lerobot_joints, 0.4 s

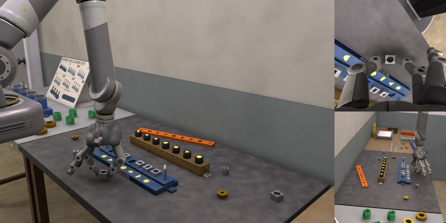R joints -3 38 -19 143 67 18 141, 343 -71 887, -5 6 -100, -64 77 8, 22, tips 0 -24 175, 30 103 173, 0 21 177, -30 101 174. Torso joints 879. Camera -182 -915 1382, 67 69 -29, 71 -70 0
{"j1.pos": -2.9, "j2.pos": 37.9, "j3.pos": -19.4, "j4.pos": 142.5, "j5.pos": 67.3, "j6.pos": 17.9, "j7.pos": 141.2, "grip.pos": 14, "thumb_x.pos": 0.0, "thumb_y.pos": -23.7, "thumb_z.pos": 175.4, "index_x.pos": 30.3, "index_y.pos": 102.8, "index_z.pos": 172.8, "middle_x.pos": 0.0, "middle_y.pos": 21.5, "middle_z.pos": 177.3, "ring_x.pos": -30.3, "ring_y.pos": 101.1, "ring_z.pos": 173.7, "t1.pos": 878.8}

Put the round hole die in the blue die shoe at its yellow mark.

{"j1.pos": -18.0, "j2.pos": 35.1, "j3.pos": -27.7, "j4.pos": 139.4, "j5.pos": 48.7, "j6.pos": 25.1, "j7.pos": 150.6, "grip.pos": 5, "thumb_x.pos": 0.0, "thumb_y.pos": -12.0, "thumb_z.pos": 170.8, "index_x.pos": 30.3, "index_y.pos": 97.6, "index_z.pos": 175.4, "middle_x.pos": 0.0, "middle_y.pos": 3.1, "middle_z.pos": 170.8, "ring_x.pos": -30.3, "ring_y.pos": 94.6, "ring_z.pos": 176.6, "t1.pos": 878.8}
